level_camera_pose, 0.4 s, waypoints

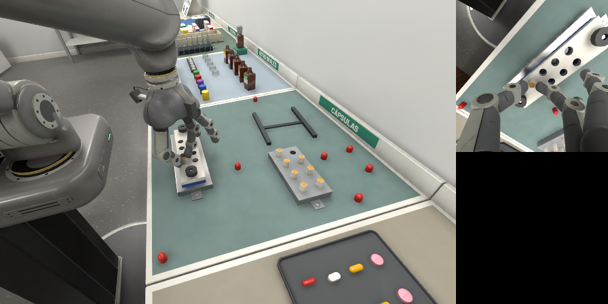R -131 343 400, 0 100 0, 51 0 86, 13, tips 0 -19 175, 30 95 176, 0 17 178, -30 95 176. Base. Camera 407, -4 65 76, 100 6 0
R467586350500600500551500586013t500500500i500500500m500500500r500500500 B500500500

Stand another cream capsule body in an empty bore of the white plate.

R479581351500600500552500585021t500496500i500526484m500505500r500527484
